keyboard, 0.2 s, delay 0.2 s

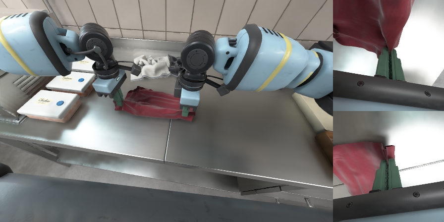R 66 342 256, -2 100 -4, -17 -5 -98, 3. L -175 343 305, -1 100 -5, -19 -5 -98, 3. Base. Head 6 53. Camera 392, 0 79 61, 100 0 0

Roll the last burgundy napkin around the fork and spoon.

R> r10 s1 x3 L> r10 s1 x1
